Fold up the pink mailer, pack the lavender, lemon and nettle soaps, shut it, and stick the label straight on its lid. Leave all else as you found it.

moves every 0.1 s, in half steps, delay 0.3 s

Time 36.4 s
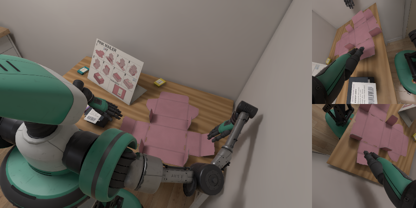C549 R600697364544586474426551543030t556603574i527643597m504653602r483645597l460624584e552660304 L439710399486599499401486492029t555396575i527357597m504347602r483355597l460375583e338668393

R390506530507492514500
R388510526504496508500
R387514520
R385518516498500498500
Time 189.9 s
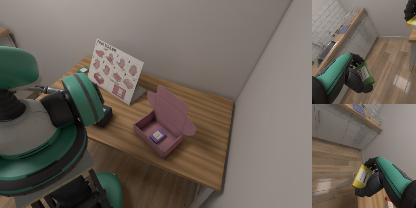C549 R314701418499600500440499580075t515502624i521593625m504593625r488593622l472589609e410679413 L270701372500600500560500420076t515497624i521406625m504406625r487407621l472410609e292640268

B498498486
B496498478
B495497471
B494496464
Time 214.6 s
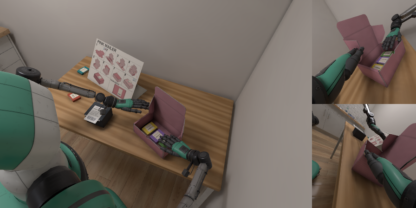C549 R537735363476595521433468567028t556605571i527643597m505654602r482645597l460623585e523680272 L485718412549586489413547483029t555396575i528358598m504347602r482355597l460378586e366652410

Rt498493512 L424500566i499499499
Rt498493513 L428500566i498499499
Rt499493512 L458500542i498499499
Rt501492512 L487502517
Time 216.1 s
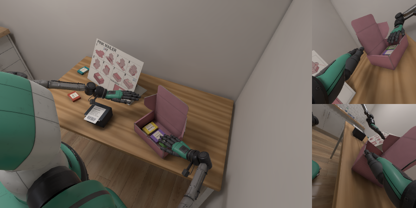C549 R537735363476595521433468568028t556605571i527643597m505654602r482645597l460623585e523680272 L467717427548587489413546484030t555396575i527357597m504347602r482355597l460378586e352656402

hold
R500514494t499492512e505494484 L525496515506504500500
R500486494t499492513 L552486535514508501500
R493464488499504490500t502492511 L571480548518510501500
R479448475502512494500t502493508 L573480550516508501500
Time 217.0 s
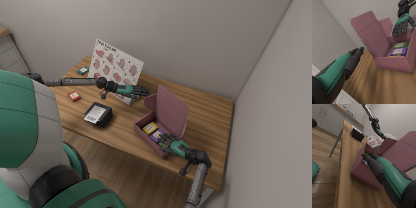C549 R534723358480595523438470573037t556596585i527643597m505654602r482645597l460623585e526677256 L485713438547588496412547497030t555396575i527357597m504347602r482355597l460378586e368661407

R550416463508534506500t500503495 L504500502
R571428484508534504500
R584446509508536504500
R591466529508536504500
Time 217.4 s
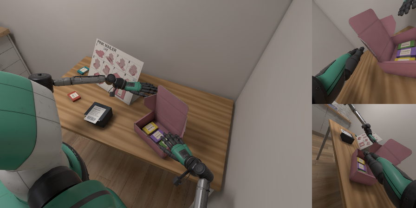C549 R537705346485593532459464584030t555603575i527644597m505654602r482645597l460623585e526666235 L492711440547589499411547501030t555396575i527357597m504347602r482355597l460378586e375662409

R587494551510534503500
R574520566510532501500
R552548575508532500500
R530568576506530498500
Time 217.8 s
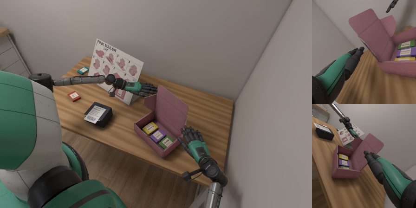C549 R555697352491591541483458589030t555604574i527643597m505654602r482645597l460623585e527666237 L492711440547588499412547501030t555396575i527357597m504347602r482355597l460378586e375662409

R505558560504520498500e496526542 L506500492
R484528541 L515500483
R476506529 L523500475
R473502525 L524500473
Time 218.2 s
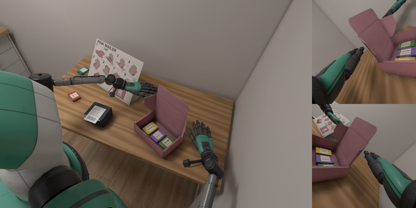C549 R563708367499589546501454589030t555604574i527643597m505654602r482645597l460623585e527674249 L493711440547588499412547501030t555396575i527357597m504347602r482355597l460378586e375662409

R473500525 L524498473
R473500525t500500501 L524500473
R481500519 L519500481t502500500
Rt502499500
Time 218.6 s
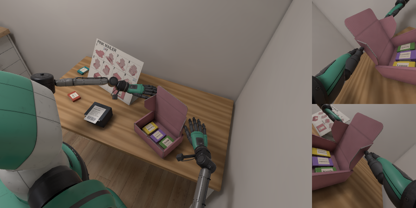C549 R558709372500588547501453588029t554604574i527643597m505654602r482645597l460623585e527675252 L498711434547588499412547501029t554396575i527357597m504347602r482355597l460378586e377662410

Rt503499500
Rt504499500
Rt504499500 L500500498502500500500t503501499
R496504496502500494500t504499500 L496502494506500496500
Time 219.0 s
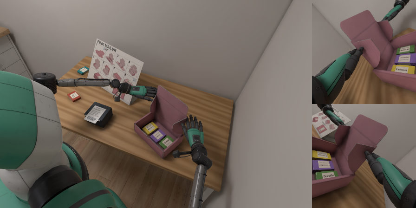C549 R556709375500588547501453588029t553605575i527643597m505654602r482645597l460623585e527675253 L500711432547588499412547501029t554396575i527357597m504347602r482355597l460378586e379662410

R493508490509500490500t504499500 L491506487511500491500t504501499
R489512485513500487500t504498500 L487510483513500489500t502501500
R485516483513500485500t503499500 L485514481515500487500i500499499
R485516485513500485500t501500500 L485516483515500487500
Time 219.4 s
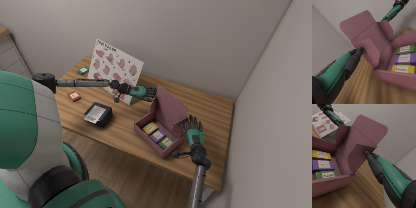C549 R555709374503587550500450587030t556604574i527644597m505654602r482645597l460623585e526676251 L499712431550586502414550502029t555396574i527356597m504347602r482355597l460378586e377663409

R485518487513500487500t499500500 L485518483515500487500i501500499
R490514491509500490500t500499500i501501499 L489516489511500491500t502501500i501501501
R496508496t500499500 Li502501500
Rt501500500i501499500 Lt503501501i503500499
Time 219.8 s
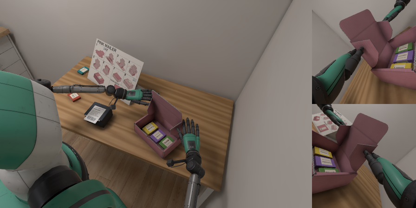C549 R552712371511580559494442581030t557603574i526644597m505654602r482645597l460623585e522680246 L497714428559580510419558507030t554396574i525355595m504347602r482355597l460378586e371670404

Ri501498502 Li503500499
R500502500i501499501 Lt502501501i503499498
Rt499500501 Lt502501500i503499497
R494508494504500492500i502499500 L494512492508500496500i503499497
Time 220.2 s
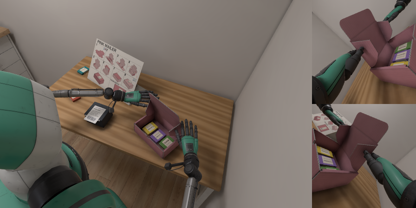C549 R552713371512579560493440580030t557604574i526644596m505654602r482645597l460623585e520681245 L496715428560579511420560508029t556396574i526358599m504347602r482355597l460378586e370673402

R489520487511500487500 L489522487515500489500i503499496
R489526485513498485500t499500501 L485528487517502487500i503498495
R493524490511496483500t501499501i502499501 L489524489519504489500i504497494
R498520496505488484500 L494516498516512495500i503497494
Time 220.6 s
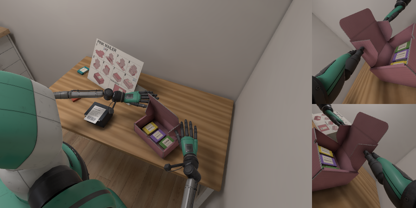C549 R551714370515576563490438578030t557604574i526643596m505654602r482645597l460623585e517684244 L495717427564576515423563511030t557397574i526357598m504347602r482355597l460378586e369678398

R506512502499480486500i502497503 L502508504514520501500i503496493
R510504507495474488500i502497504 L508502508512524505500i503499499
R510502509495474488500 L507500510512526505500i502500501
R507502510493474488500t499500500i502499502e526484531 L508500508512528505500t499500501i502502503
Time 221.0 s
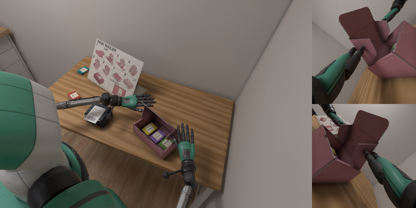C549 R551717369517571569477435573030t557603575i526644596m505654602r482645597l460623585e510691246 L494720426569571516427565524031t558397574i527355592m504347602r482355597l460378586e370686391

R505502510493474488500i502498502e530482534 L510500507514526507500i501502504
R507500510493472488500t497501499i503499502 L510500507514526507500t498499500i501502504
R505500512493474488500t498501499 L510502507512526507500t496499500
R505498512493474488500i503500501 L512498509512526509500t496498500i501502503
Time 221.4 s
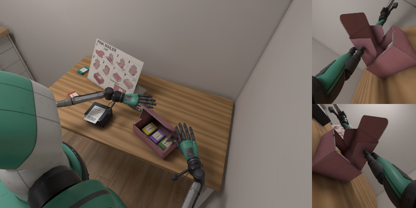C549 R552717370509572569459440569030t557603575i526643597m505654602r482645597l460623585e515689253 L496719427569572509432560542032t559398575i528354592m504347602r482355597l460378586e377685395

R505500512491474487500t501500500 L512498507512526509500t496498500i500503504
R503498514491474487500i502498502 L512498505512524507500i500501502e545476520
R503500514491474487500i502496504 L514498505512524507500i500502502e545474518
R503498516493474488500t498501500 L514496505512524509500t497499500
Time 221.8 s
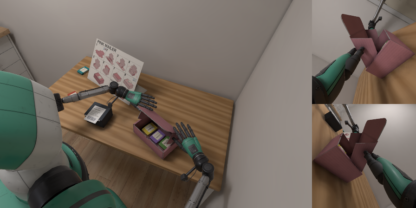C549 R554717373502575567442447561030t557603574i527644597m505654602r482645597l460623585e519686262 L498719428566575501440553560030t556396575i528356596m504347602r482355597l460378586e386682399

R503498514493474488500t497501500i502500499 L514496505512524509500t499500500
R503498514493474488500t498501500i502501498 L514496503512526507500t501500500i500501501
R503498514493476488500i502503497 L514496501512526507500
R501496510494482492500i502501499 L510498501508518506500t502501500i501501502
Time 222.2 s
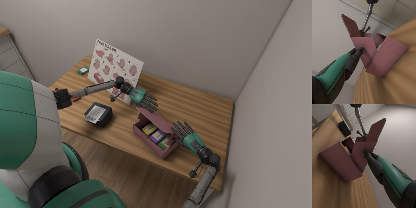C549 R554716375495578562427455551028t556604574i527641600m505654602r482645597l460623585e523680273 L500719429562578495449545574028t553395575i527358597m504347602r482355597l460378586e397676402

R500498504496492496500i502501499 Lt501500500
Rt501500500 Li502500501
Ri501500500 Li502500500
Li502501501
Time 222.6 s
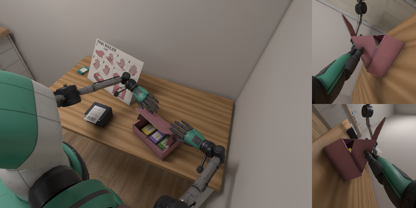C549 R555716377491581558419460543029t555604574i527644596m505654602r482645597l460623585e525675281 L502718430558581491458539582029t555396575i526357597m504347602r482355597l460378586e406672403

Rt501500500 L500498500i502500500
Rt499500500 L508488508
Rt500500501 L519470517i503499498
Rt497501500 L523460515502492502500i501500498
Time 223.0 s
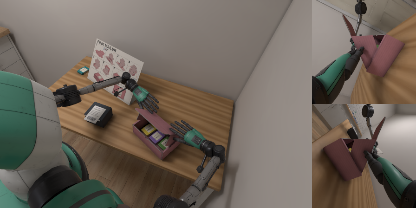C549 R554716377492581558419461543030t557604574i527644596m505654602r482645597l460623585e525675281 L502718429558581491458539582029t556396574i526358599m504347602r482355597l460378586e406672403

Ri501499501 L522460507500482504500i499500499
R498500500500500498500t500500499 L518462493498474506500i499500500
Rt501500500 L517460481496468508500i499500500
L516460473494464508500i499500500
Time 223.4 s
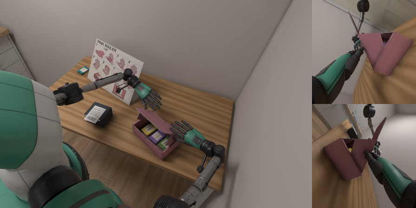C549 R555716377492581558419461543030t555604574i527644596m505654602r482645597l460623585e525675281 L507712432557582495452538579028t556396574i528359600m504347602r482355597l460378586e407669404

Ri502498501 L514462469494464508500e447492513
L514464467494464508500i500500499
Rt501500500i502498502 L514466465492464508500
Ri503500500 L514466463492464506500
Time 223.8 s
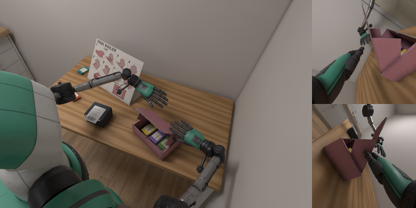C549 R554716377492581558419461543030t556604574i526644596m505654602r482645597l460623585e525675281 L510703428552585506432537563027t556396574i526361602m504347602r482355597l460378586e396670406

Rt499500500 L514466461492464506500i501494493
Ri503500501 L514468459490464505500
L514466459490462503500
Ri502498503 L514466459490462503500
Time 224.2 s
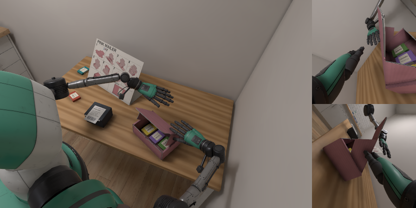C549 R554716377492581558419461543030t556604574i526644595m505654602r482645597l460623585e525675281 L513697420545588514416536541027t556396574i526362604m504347602r482355597l460378586e391665409

L514466457490464503500
L514466459490464503500
L516466461490462501500
L516468463490462501500
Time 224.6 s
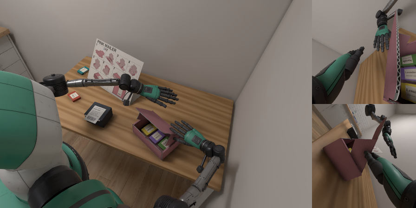C549 R554716377492581558419461543030t555604574i526644596m505654602r482645597l460623585e525675281 L516690411538591519408536514028t556396574i527359601m504347602r482355597l460378586e392663410

L514470463490462501500
Ri503499501 L516470463492462500500
L516468463490464499500
L516470463490464499500
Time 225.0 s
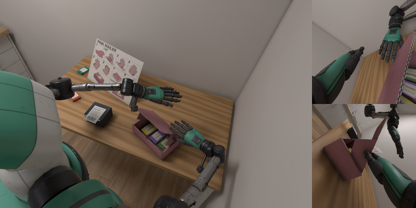C549 R554716377492581558419461543030t555604574i526644597m505654602r482645597l460623585e525675281 L519683403531593521407534486028t556396574i527359601m504347602r482355597l460378586e401666407

Ri503498501 L516468465490464499500
L518470465490464497500
Ri503498502 L518468465490464497500
Ri503497503 L518468465492464498500
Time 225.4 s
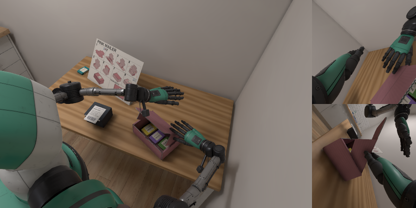C549 R554716377492581558419461543030t555604574i527644596m505654602r482645597l460623585e525675281 L523676395526594522415533459028t556396574i527359601m504347602r482355597l460378586e414668403

L516470467492466498500
L511480479494476498500
Ri502497503 L504492492
Ri502497504 L500498500500498500500
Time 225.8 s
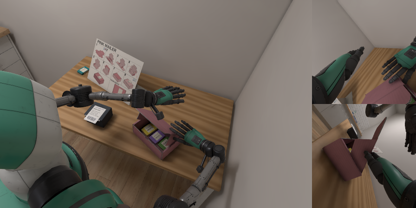C549 R554716377492581558419461543029t555604574i527643597m505654602r482645597l460623585e525675281 L526670388522595522430531436028t556396574i527359601m504347602r482355597l460378586e428666396

hold
R500500500
Ri503498502 Lt505504502i500499499m500501501
Ri503499502 Lt521524515i498509509m500509508r501503504
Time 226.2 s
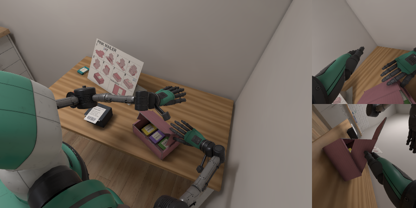C549 R554716377492581558419461543029t555604574i527643597m505654602r482645597l460623585e525675281 L527669387522595522433531432028t556396574i527359601m504347602r482355597l460378586e430665394

Lt519554533i496520516m500522516r502512511l502503504
Ri503499502 Lt492580545i495529520m499535519r504524518l506508509
Ri503499501 Lt447589535i497520513m499531514r504524516l510515514
Ri503498502 Lt447563516i498515507m500520507r503520511l509515513
Ri503499500 Lt464535501m500512502r502516506l505509507
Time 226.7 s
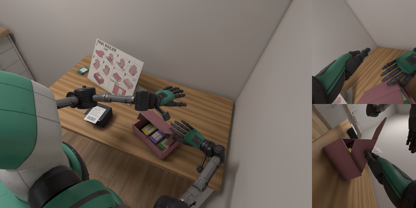C549 R554716377492581558419461543029t555604574i527643598m505654602r482645597l460623585e525675281 L527669387522595522433531432057t574447607i523379617m504370619r484368609l463381590e430665394

Lt488514497i500503501l502504503
Lt491505498
Lt494497500i501500500m500502500r500503501l501501501
Ri503501498 L494508496t496490501i500505500m500507500r500508501l501505503
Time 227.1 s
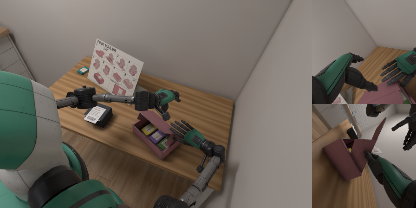C549 R554716377492581558419461543029t555604574i527642599m505654602r482645597l460623585e525675281 L527669387522595522433531432096t522509624i521397625m504392625r488391621l471395602e430665394

Ri503501498 L487518489t499485501i500510500m500512500r500513500l501509505
Ri503501497 L481526485500502500500t500493500m500513500r500512500l500508504
Ri503501497 L481528483t500495500i500505498m500511500r500509500l500509504e482512505
Ri503501496 L483524483500502500500t500497500i500500499m500505500l500503501
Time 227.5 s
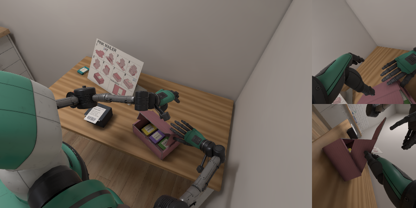C549 R554716377492581558419460543029t555604574i527642599m505654602r482645597l460623585e525675281 L526670386522595522433531432089t515504624i521403627m504398625r488399622l472399604e429666394

Ri503502495 L485522485m500501500l500503501
Ri503502494 L487518489t500490500i500504500m500501500
Ri503501496 L490510493t500499500i500503500
L494504494
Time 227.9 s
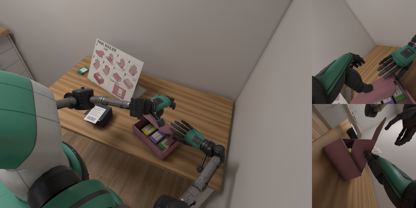C549 R554716377492581558419461543029t555604574i527643597m505654602r482645597l460623585e525675281 L522675383522595522432531433072t515496624i521409625m504410625r488410622l472409608e425669395

L496504496l500498499
Ri501501500 L496506496
Ri501501501 L496506496
R506488506 L496504496
